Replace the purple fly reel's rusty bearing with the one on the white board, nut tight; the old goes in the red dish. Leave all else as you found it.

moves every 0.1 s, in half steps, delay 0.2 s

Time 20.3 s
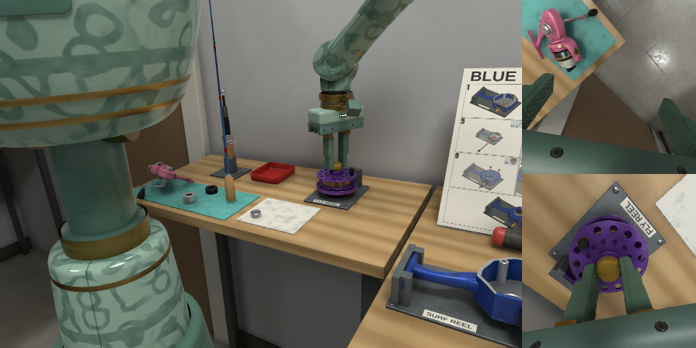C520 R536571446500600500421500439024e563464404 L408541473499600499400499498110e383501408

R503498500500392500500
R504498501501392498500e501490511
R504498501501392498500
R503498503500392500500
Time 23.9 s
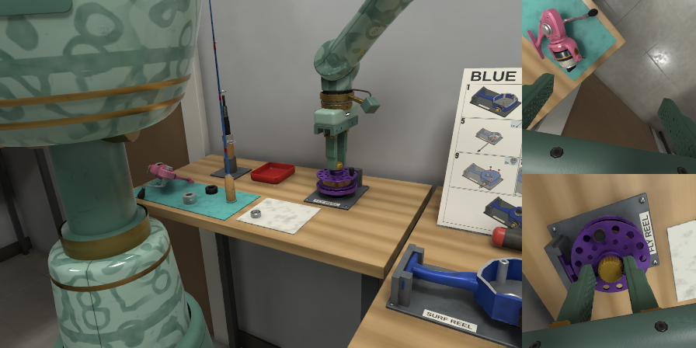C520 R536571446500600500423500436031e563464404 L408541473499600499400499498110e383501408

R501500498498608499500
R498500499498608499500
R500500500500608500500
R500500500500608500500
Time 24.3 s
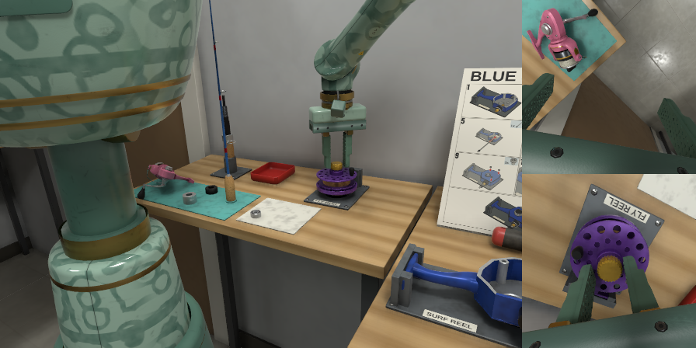C520 R536571446500600500401500513031e563465403 L408541473499600499400499498110e383501408

R500498500500610500500
R498498499500608500500
R498500499500600500500
R498500499500562500500
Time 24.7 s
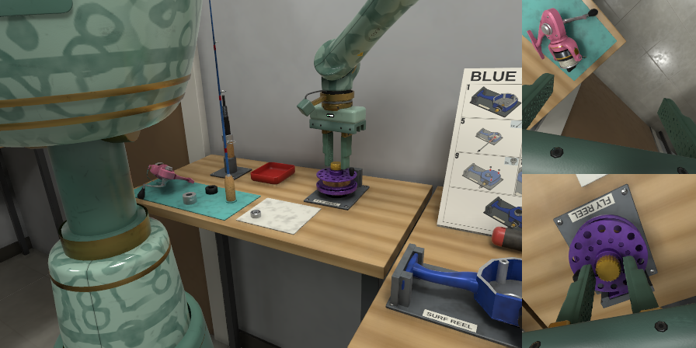C520 R537571446500600500444500583031e563466401 L408541473499600499400499498110e383501408

R500500500500522500500
hold
R500498500500500500469
hold
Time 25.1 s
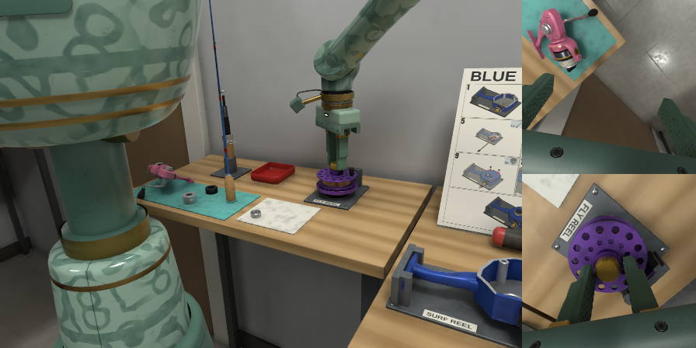C520 R536571446500600500469500595031e562467400 L408541473499600499400499498110e383501408

R499498502
hold
R499498502500492500500
R499498502500452500500e502494510
R499498502502412501500
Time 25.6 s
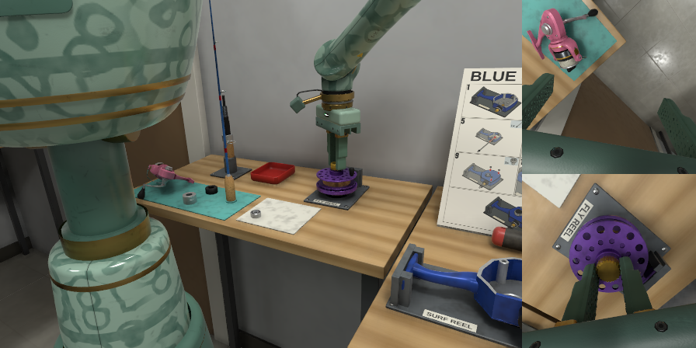C520 R537571446500600500468500595024e562467400 L408541473499600499400499498110e383501408

R499498502502394501500
R499498502500390500500
R500498500502392501500
R500498500502392501500
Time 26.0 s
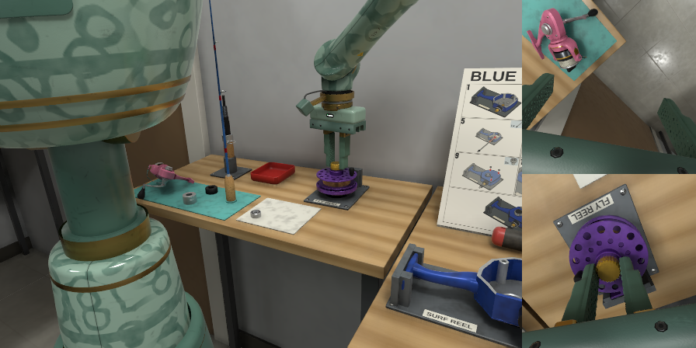C520 R536571446500600500417500556024e563466402 L408541473499600499400499498110e384502408

R500498500502392501500
R500498500502390501500
R500498500502392501500
R503498500502392501500
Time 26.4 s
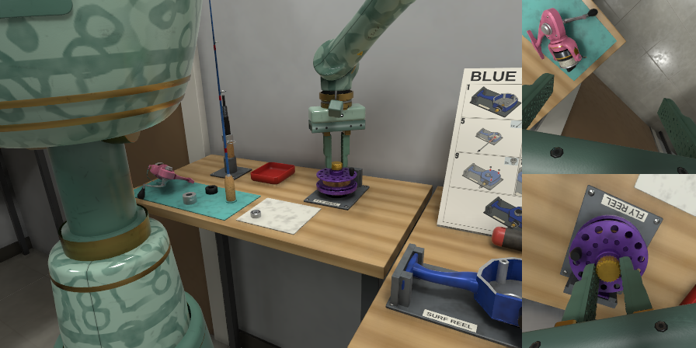C520 R536571446500600500403500475024e563465403 L408541473500600499400499498110e384502408

R503498500500390500500e501490511
R503498500500390500500
R504498501500392500500
R504498501500392500500
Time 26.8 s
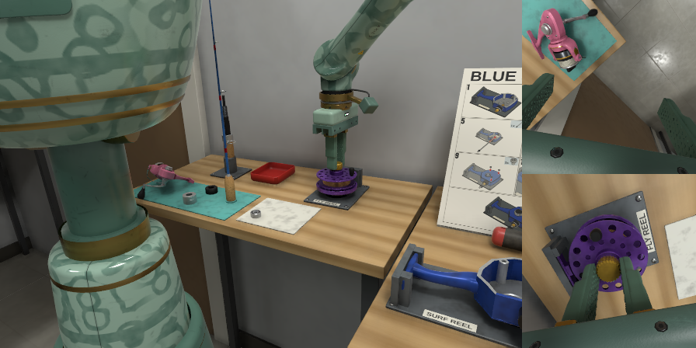C520 R536571446500600500454500411024e563463405 L408541473500600499400500498110e383502408

R504498501502392501500
R503498503503392500500
R503498503503390500500
R505498504503392500500
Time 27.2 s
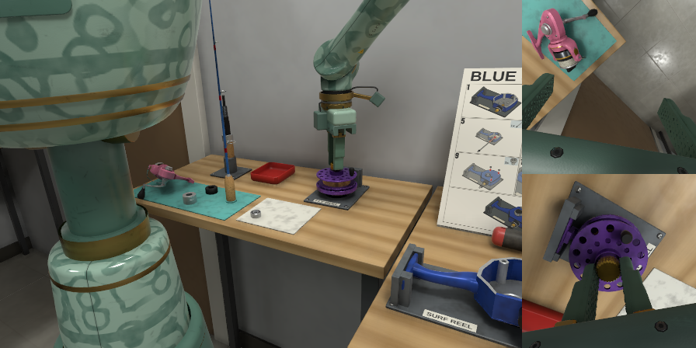C520 R536571446499600500534500406024e563462406 L408541473499600499400499498110e383502408

R505498504503392500500
R503498505503390500500
R502498504503392500500e501490511
R502498504503392503500
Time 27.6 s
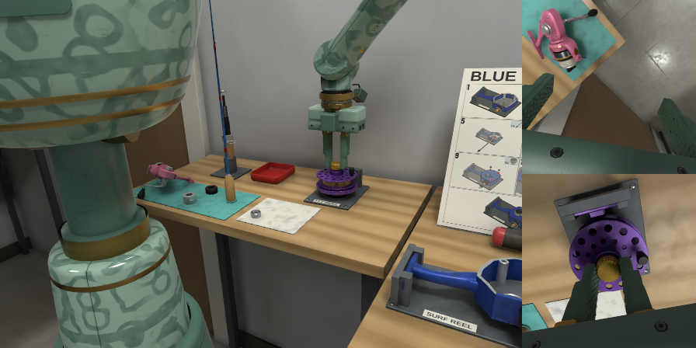C520 R536571446500600499593500463024e563461408 L408541473500600499400499498110e383502408

R502498504503392503500
R502498504502398501500
R500498506502436501500
hold
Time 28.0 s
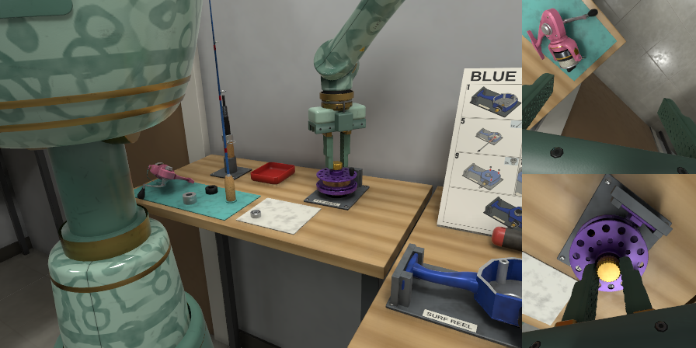C520 R536571446500600499590500543024e563460410 L408541473499600499400499498110e384502408

hold
hold
R499498504502500501510
R499498504502502501507
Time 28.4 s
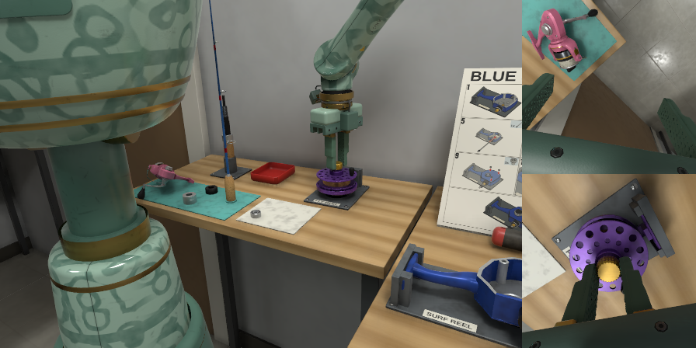C520 R536571446500600499581500559024e563460410 L408541473499600499400499498110e384502408

hold
hold
R500500497500524500500
R500500497500568500500
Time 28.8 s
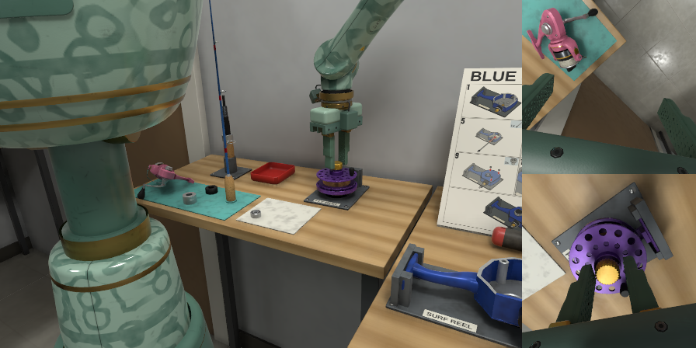C520 R536571447500600500581500559031e563460410 L408541473499600499400499498110e384502408

R500500500500600500500
R500500500500608500500
R500500500498610499500
R500498500498608499500
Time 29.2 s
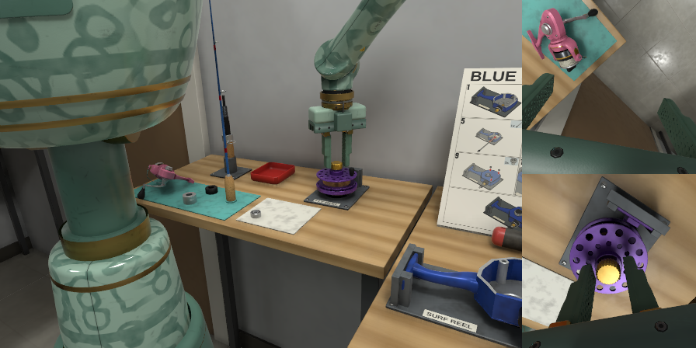C520 R536571446500600500600500497031e563461408 L408541473499600499400499498110e384502408

R498498499500608500500
R498500499500608500500
R500500500500610500500
R500500500498610499500e498500499
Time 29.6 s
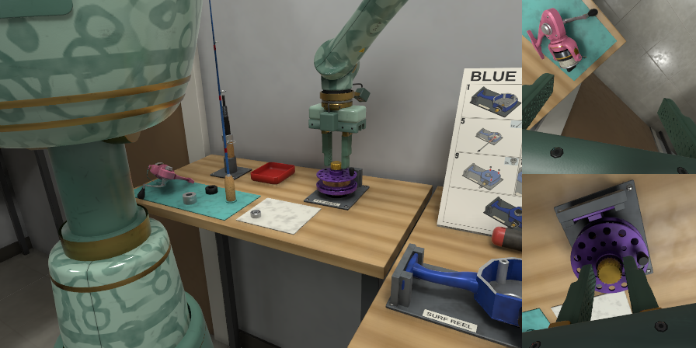C520 R536571446500600500565500424031e563462407 L408541473499600499400499498110e384502408

R500498500498608499500
R500498500500608500500
R498500499500610500500
R500500500500608500500
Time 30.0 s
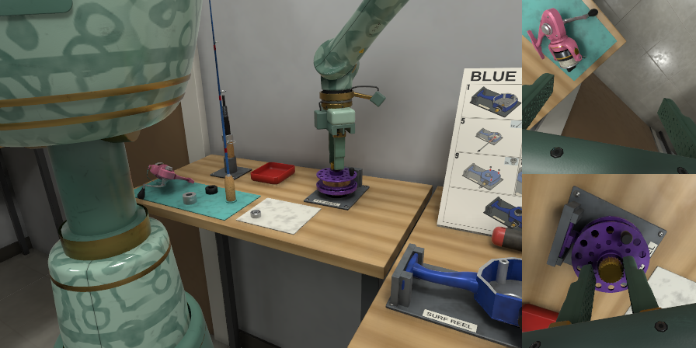C520 R536571446500600500486500401031e563463406 L408541473500600499400499498110e383501408

R500500500500608500500
R500498500500610500500
R498498499497608500500
R500500500497608500500
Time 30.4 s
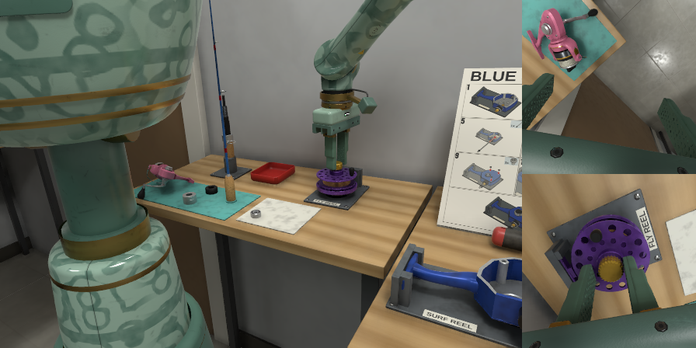C520 R536571446500600500417500444031e563464404 L408541473499600499400499498110e383501408

R501500498500608500500
R498500499500610500500
R498500499500610500500e500502500
R500498500498608499500
